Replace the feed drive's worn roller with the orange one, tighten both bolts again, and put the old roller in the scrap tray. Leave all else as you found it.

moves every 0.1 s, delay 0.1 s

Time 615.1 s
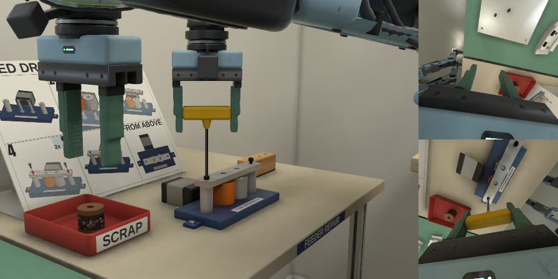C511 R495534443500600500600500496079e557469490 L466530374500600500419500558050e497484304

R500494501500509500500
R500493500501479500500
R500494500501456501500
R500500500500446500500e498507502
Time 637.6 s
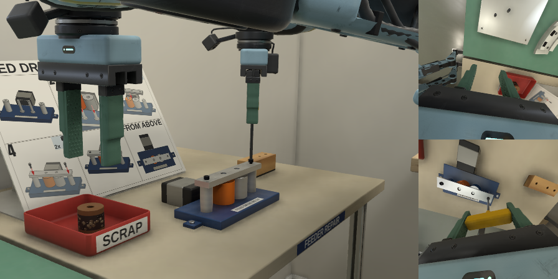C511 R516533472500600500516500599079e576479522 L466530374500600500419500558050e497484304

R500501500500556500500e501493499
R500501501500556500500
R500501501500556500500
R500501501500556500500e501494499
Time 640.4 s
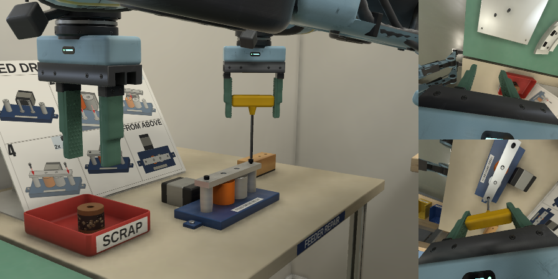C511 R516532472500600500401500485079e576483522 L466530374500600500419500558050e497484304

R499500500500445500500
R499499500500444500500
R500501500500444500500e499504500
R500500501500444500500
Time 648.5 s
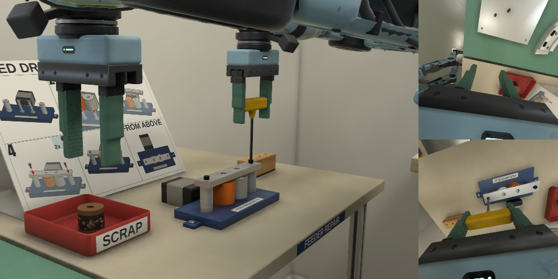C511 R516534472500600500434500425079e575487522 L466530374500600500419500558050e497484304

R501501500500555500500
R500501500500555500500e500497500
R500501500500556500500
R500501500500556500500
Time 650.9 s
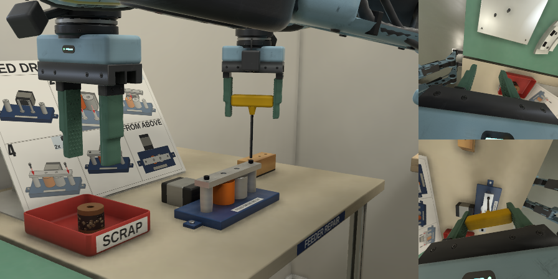C511 R516532473500600500599500489079e577477522 L466530374500600500419500558050e497484304

R500500499500445500500
R500500500500445500500e499504500
R500500500500444500500
R500500500501444500500
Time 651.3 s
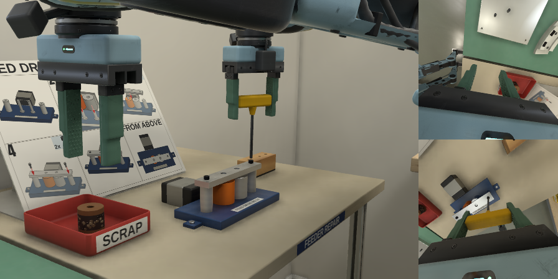C511 R516532473500600500576500565079e576480522 L466529374500600500419500558050e497484304

R500501499501444500500e498503499
R500500499500444499500
R500500500500445499500
R500500500500445500500e499504500
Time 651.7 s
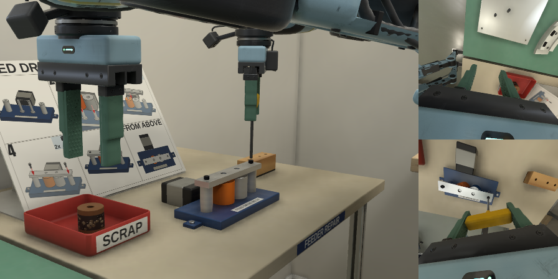C511 R516532472500600500503500600079e576482522 L466530374500600500419500558050e497484304

R500500500500444501500
R501500500501444500500
R501500500501444500500e499504500
R500500499500444500500
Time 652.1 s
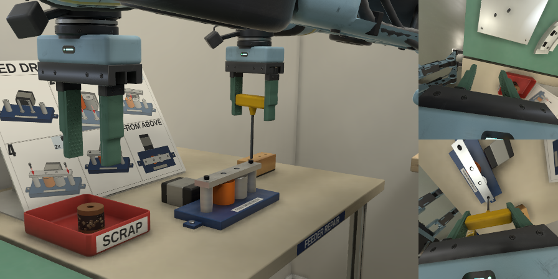C511 R516532472500600500429500570079e576484522 L466530374500600500419500558050e497484304

R500500500500445500500e500501500
R500500500500445500500
R500500500501444500500
R500501501501444500500e498503499
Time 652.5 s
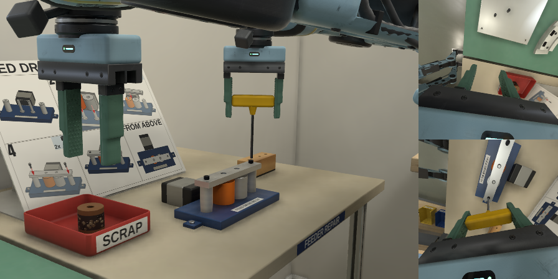C511 R516532472500600500400500495079e576485522 L466530374500600500419500558050e497484304

R500500500500444500500
R500500500500444500500
R500500500500444500500e500502500
R500500500500444500500
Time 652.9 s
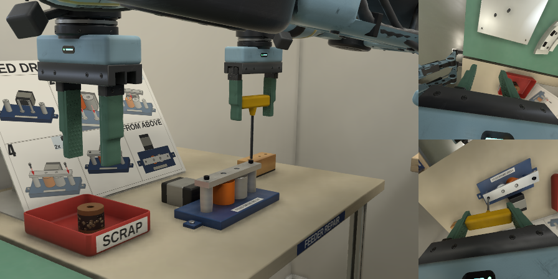C511 R516533472500600500436500423079e575487522 L466530374500600500419500558050e497484304

R500500500500445500500
R500501501500445500500e500501500
R499500501501448500500
R499500500500467500500
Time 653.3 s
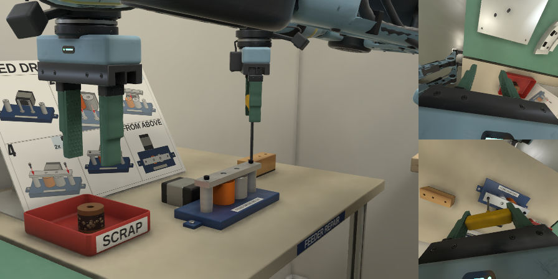C511 R516533473500600500512500401079e575488522 L466530374500600500419500558050e497484304

R500503499500488500500
R500504500500498500500
R500504501
R500502500
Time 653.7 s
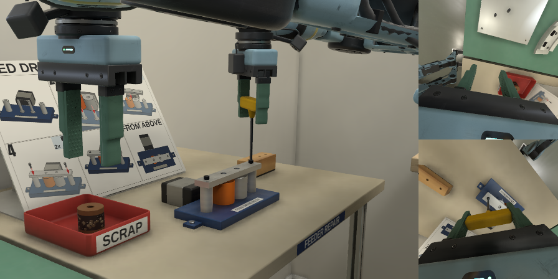C511 R516534472500600500532500405079e575489522 L466530374500600500419500558050e497484304

R500501500
hold
hold
R500501500500523500500
R500501500500546500500
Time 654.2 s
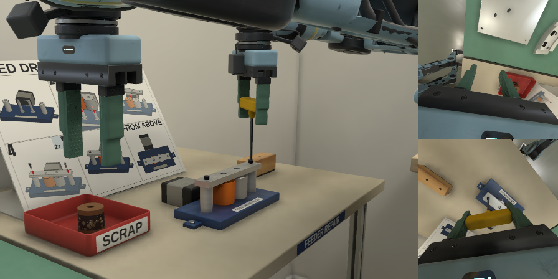C511 R516534472500600500528500404079e575489522 L466530374500600500419500558050e497484304

R500501500500555500500e500497500
R501501500500555500500
R501501500500556500500
R501501500500556500500e499497499
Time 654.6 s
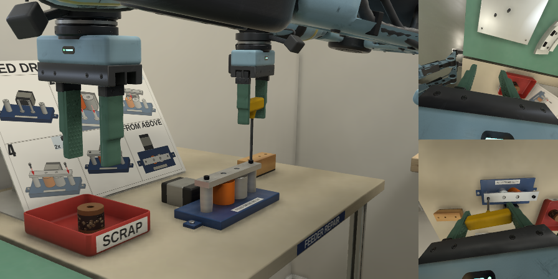C511 R516534472499600500450500413079e575488522 L466530374500600500419500558050e497484304

R500501500500556500500
R500501500500555500500
R500501500499555499500e501496500
R500501500499556500500
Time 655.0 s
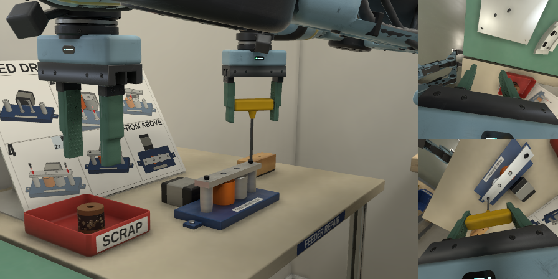C511 R516534472499600500403499477079e575488522 L466530374500600500419500558050e497484304

R500501500500556500500
R500501500500556500500
R500501500500556499500e499496499
R500501500499556500500
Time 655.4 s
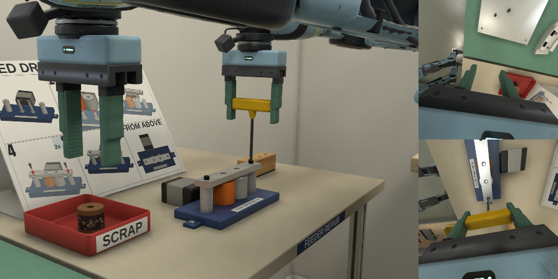C511 R516534472500600500418499557079e576486522 L466530374500600500419500558050e497484304

R500501500499556500500
R500501500500555500500e501496500
R500501500500555500500
R500501500500556500500
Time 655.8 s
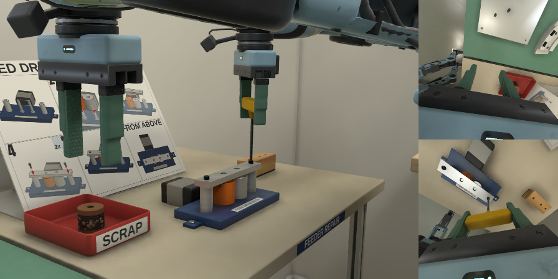C511 R516534472500600500485500599079e576485522 L466530374500600500419500558050e497484304

R500501501499556500500e500498500
R499501501499556500500
R500501501500556500500e501495500
R500501501500556500500
